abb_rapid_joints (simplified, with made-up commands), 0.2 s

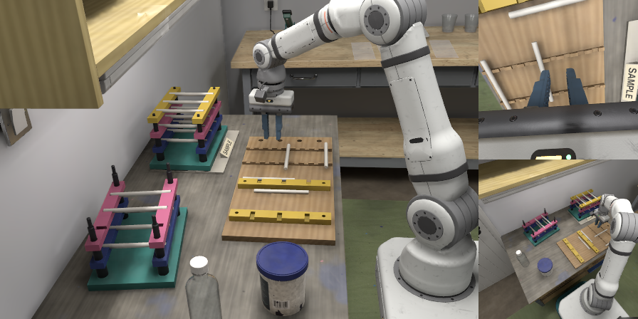R joints 42 18 100 0 62 -126, 434 -337 111, 0 1 -100, 99 -12 0, 22. Torso joints 276. Base. Camera 307 855 706, 16 -86 -49, -99 -15 -6
MoveAbsJ [42.2,18.2,100.1,0.5,61.8,-125.7], v10, fine, tool0;
g_MoveTo 21.8;
Set_torso [276.3];
Set_base [0.0,0.0,0.0];

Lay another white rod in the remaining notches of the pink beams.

MoveAbsJ [46.6,20.2,100.6,-0.2,58.9,-135.6], v300, fine, tool0;
Set_base [-0.1,0.0,0.0];
